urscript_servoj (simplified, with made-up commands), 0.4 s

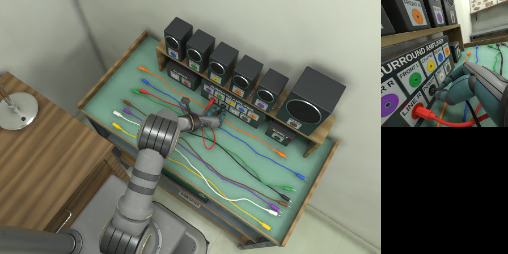R joints -12 54 9 107 62 -65 48, 580 31 34, 88 4 -47, 6 -100 4, 1, tips 13 29 104, 13 48 105, 6 37 53. Torso joints 589. Base. Camera 111 -148 1062, 32 21 -92, 56 -83 0
servoj([-0.2055, 0.9435, 0.1641, 1.8652, 1.0885, -1.1406, 0.8403])
rq_move(251)
set_thumb([0.013, 0.029, 0.104])
set_index([0.013, 0.048, 0.105])
set_middle([0.006, 0.037, 0.053])
set_torso([0.589])
set_base([0.000, 0.000, 0.0000])

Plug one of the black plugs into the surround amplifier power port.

servoj([-0.1972, 0.9332, 0.1675, 1.8497, 1.1039, -1.1062, 0.7886])
rq_move(255)
set_thumb([0.015, 0.040, 0.100])
set_index([0.015, 0.035, 0.101])
set_middle([0.006, 0.038, 0.054])
set_base([0.000, 0.000, -0.0003])
